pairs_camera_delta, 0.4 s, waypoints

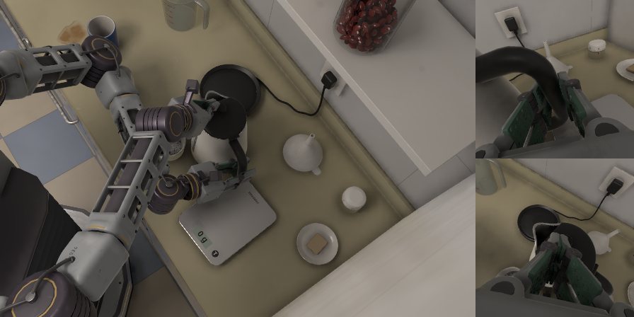R -69 -116 1185, 37 -21 90, 77 61 -17, 0. L 14 32 1265, 80 -22 56, 46 82 -34, 22. Camera 1299, 8 -36 -93

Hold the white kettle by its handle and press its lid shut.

R: position x=-34 y=+7 z=-130 rotation rx=+0.2 ry=+0.0 rz=+0.0 | L: position x=+10 y=-44 z=-27 rotation rx=+2.4 ry=-1.1 rz=-1.2 grip=-22
